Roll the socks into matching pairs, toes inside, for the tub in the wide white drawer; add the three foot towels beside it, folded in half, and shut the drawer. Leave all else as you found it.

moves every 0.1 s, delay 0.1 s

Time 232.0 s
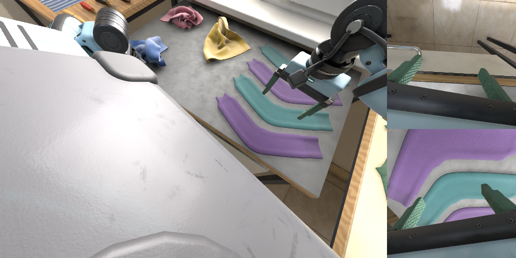C567 R565580308500600500431500572110e591534236 L451598334500600500432500573110e379564314 E547567

hold
E490494
E465479
E434459
E409444
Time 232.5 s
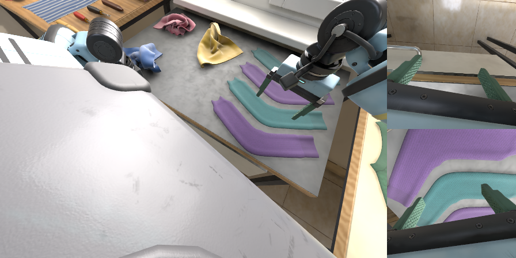C563 R556581314500600500423500563110e591535245 L439599326500600500424500565110e370565298 E540563

E403440
E418450
E449469
hold
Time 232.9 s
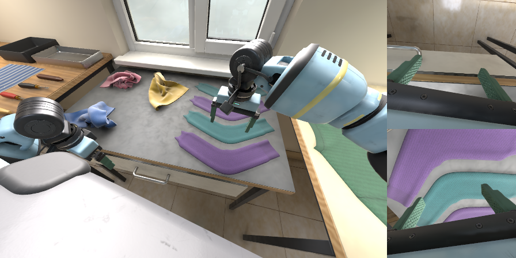C551 R526584325500600500406500534110e582538272 L413603297500600500406500535110e357569247 E520551

hold
hold
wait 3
E497499
E482495
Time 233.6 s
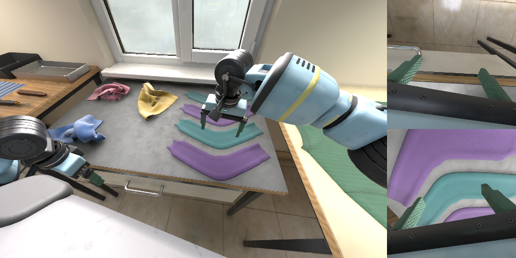C549 R521585326500600500404500529110e580539275 L409603292500600500405500530110e356569239 E517549

E455489
E422481
E391473
E368467
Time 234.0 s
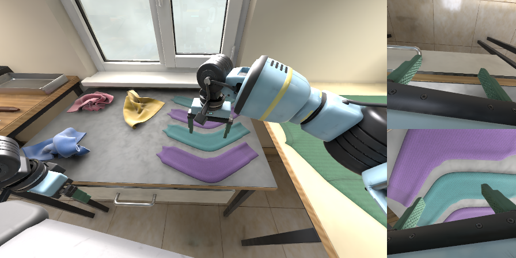C546 R506585327500600500401500514110e572539287 L401604277500600500401500515110e357570216 E508546

E356464
E354463
E365466
E386471
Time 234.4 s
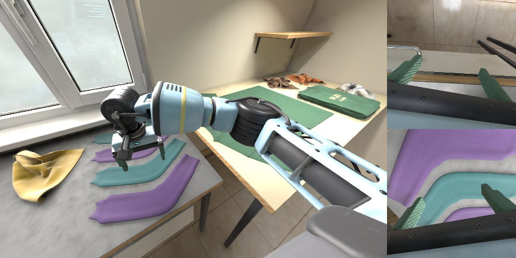C538 R451588313500600500410500455110e527543316 L392607212500600500410500457110e390573137 E474538

E417479
E452488
hold
hold
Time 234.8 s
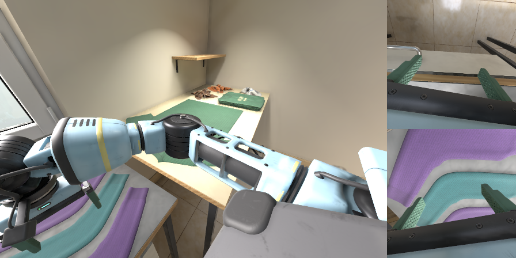C532 R421591285500600500436500423110e489545319 L408609169500600500435500424110e436575100 E450532

hold
hold
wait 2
E502500
E514500
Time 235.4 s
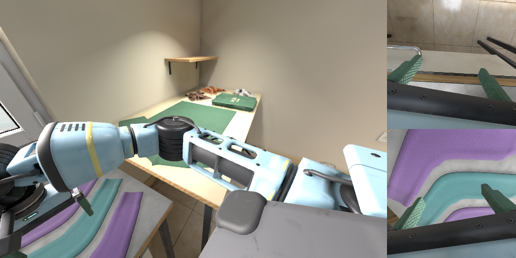C531 R419591283500600500438500421110e487545319 L409610166500600500437500422110e439575098 E448531

E536500
E564500
E592500
E617500
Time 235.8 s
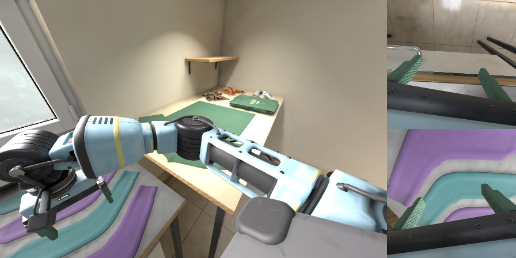C531 R434591300500600500422500438110e508545319 L398610189500600500421500439110e411575115 E462531

E638500
E654500
E664500
E668500
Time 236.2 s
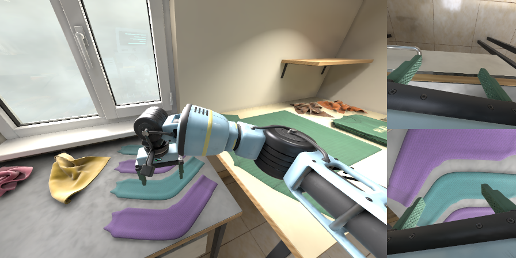C531 R481591323500600500401500488110e555545301 L392610247500600500401500489110e365575177 E493531

E664500
E654500
E637500
E616500
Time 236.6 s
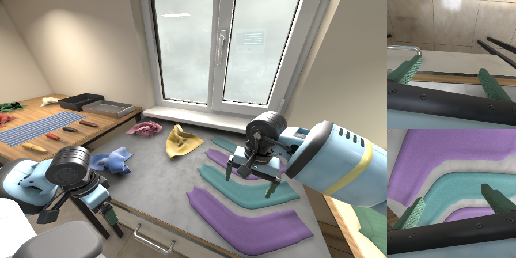C532 R548591311500600500417500555110e589545246 L431610311500600500418500557110e365575276 E534532

E590500
E560500
hold
hold
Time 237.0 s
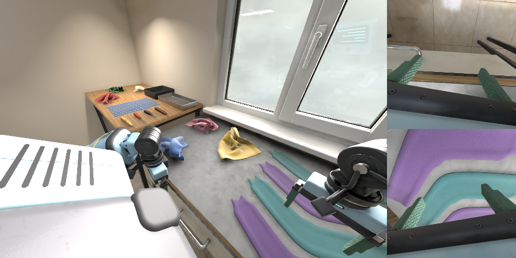C532 R575591286500600500443500583110e589545211 L467610331500600500445500583110e393575323 E556532

hold
hold
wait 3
E493503
E472514
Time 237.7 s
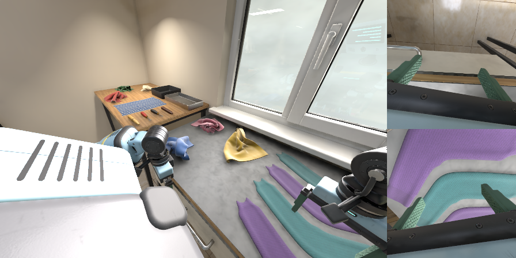C532 R577591284500600500446500584110e589545209 L470610332500600500447500585110e395575325 E557532

E440531
E408549
E383562
E373568
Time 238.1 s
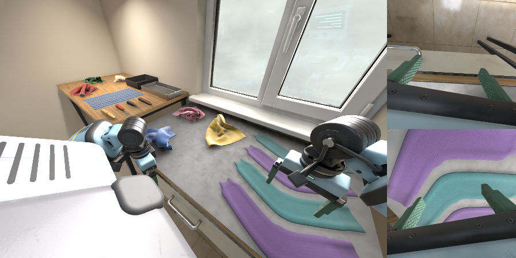C540 R559588305500600500425500566110e591542235 L443606322500600500426500567110e373572296 E542540

E379564
E400553
E434535
hold
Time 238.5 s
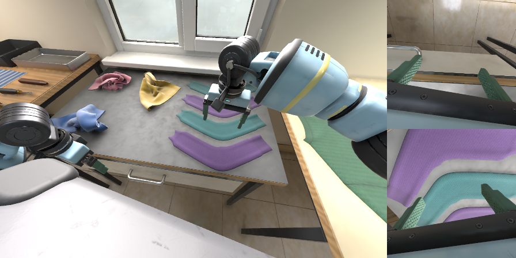C555 R514583329500600500402500522110e576537283 L405601287500600500403500523110e356567230 E513555

hold
hold
hold
hold
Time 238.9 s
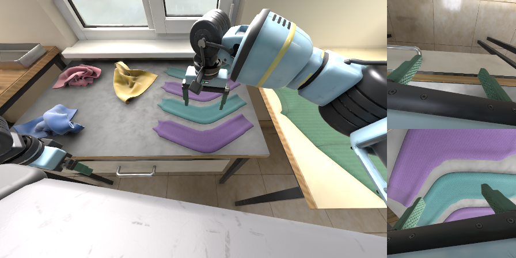C557 R507582331500600500401500514110e572536290 L401601281500600500401500515110e357566220 E509557

hold
L501497501500503500500
L501494502501506499497e496491501
L502491504502509498500e494485501
L503489504502512498497e494484503
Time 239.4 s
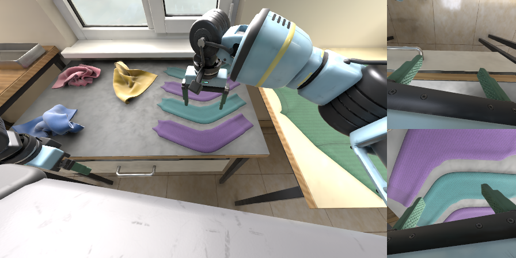C557 R507582331500600500401500514110e572536290 L402598281501600502403501524107e355563221 E509557

L503486505502514498500e496488506
L503485506502515498497
L504485507502516498500
L504484507502516497497
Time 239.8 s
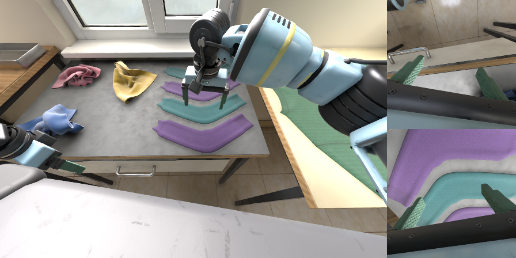C557 R507582330500600500401500514110e572536290 L403592284505600504411502545101e354559224 E509557

L504484506502516497500
L504485506503516498497
L504485506503516498500
L504484506502515497497
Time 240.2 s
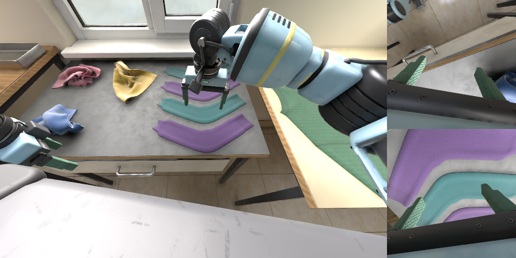C557 R507582331500600500401500514110e572536290 L405586286509599506423503564095e353557226 E509557

L504484506502515497500
L504485506502516498497
L504485505502516498500
L504484506502516497497
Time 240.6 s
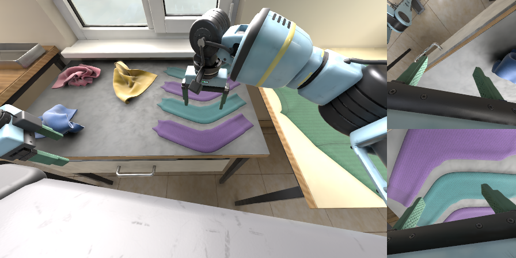C557 R507582331500600500401500514110e572536290 L407579289514599506441504580089e353554230 E509557

L504484506503516497500
L504485506503516497500
L504485505502515497500
L504485505502515498495
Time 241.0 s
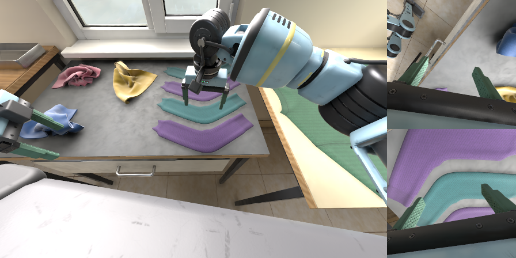C557 R507582330500600500401500514110e572536290 L409571291521598505465503594086e352550235 E509557

L504486505502514498500
L504487505502513498500
L502490504502510498500
L502493502501507499500
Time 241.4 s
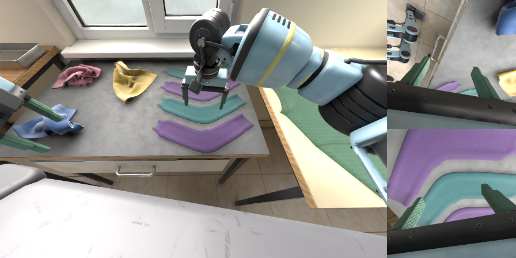C557 R507582330500600500401500514110e572536290 L410566293524597504482501598081e352546237 E509557

hold
L500499500500501500500
hold
hold
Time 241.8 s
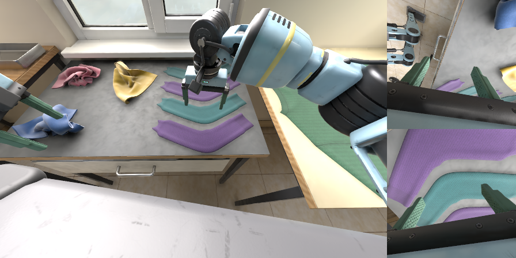C557 R507582330500600500401500514110e572536290 L411564293524597503487500599081e352544238 E509557

B501500501
B509501506
B523504516
B539507527
B549509534
